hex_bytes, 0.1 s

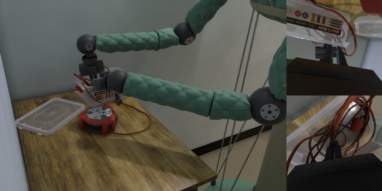R -211 511 1127, 14 99 1, 96 -14 25, 4. L -185 448 1029, -52 37 77, -83 0 -56, 16. Camera 1326, 1 44 90, 100 -3 0

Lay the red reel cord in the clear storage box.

800800800800800800992800800800800800800DAC
